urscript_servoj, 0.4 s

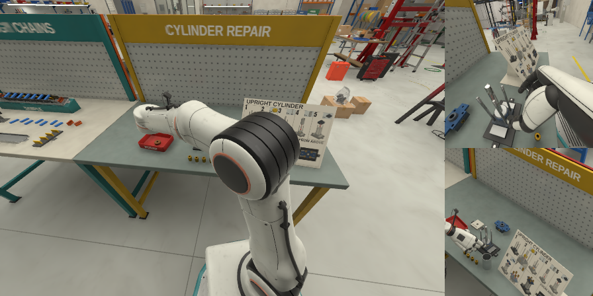R joints -37 15 97 -83 106 137, 610 135 135, 61 -19 -77, -31 -95 0, 48, tips 21 18 176, 21 115 178, 9 62 105, -14 58 93, -31 56 84. Torso joints 378. Base. Camera 23 145 589, 72 -11 -69, -16 -99 0
servoj([-0.6449, 0.2569, 1.6917, -1.4502, 1.8447, 2.3825])
rq_move(164)
set_thumb([0.021, 0.018, 0.176])
set_index([0.021, 0.115, 0.178])
set_middle([0.009, 0.062, 0.105])
set_ring([-0.014, 0.058, 0.093])
set_little([-0.031, 0.056, 0.084])
set_torso([0.378])
set_base([0.000, 0.000, 0.0000])

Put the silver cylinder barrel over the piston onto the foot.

servoj([-0.6261, 0.0018, 1.9677, -1.4058, 1.8028, 2.3519])
set_thumb([0.021, 0.019, 0.176])
set_index([0.021, 0.114, 0.178])
set_middle([0.009, 0.061, 0.105])
set_ring([-0.014, 0.057, 0.094])
set_little([-0.030, 0.056, 0.084])
set_base([0.000, 0.000, 0.0004])
